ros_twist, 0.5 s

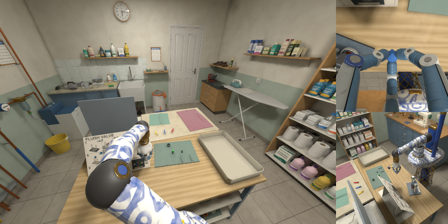R 503 143 1011, 0 0 -100, -52 -86 -1, 13, tips 0 -14 146, 13 7 146, -12 7 146. Base. Camera 27 128 1624, 83 -22 -51, -25 -97 0

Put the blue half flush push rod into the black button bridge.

twist: {linear: {x: -0.089, y: 0.204, z: 0.054}, angular: {x: -0.01, y: 0.00, z: 0.07}}
gripper: {position: 0.000}
thumb: {thumb_x: 0.000, thumb_y: -0.003, thumb_z: 0.002}
index: {index_x: 0.007, index_y: 0.005, index_z: 0.006}
middle: {middle_x: -0.006, middle_y: 0.005, middle_z: 0.005}
cmd_vel: {linear: {x: 0.000, y: 0.000}, angular: {z: 0.000}}
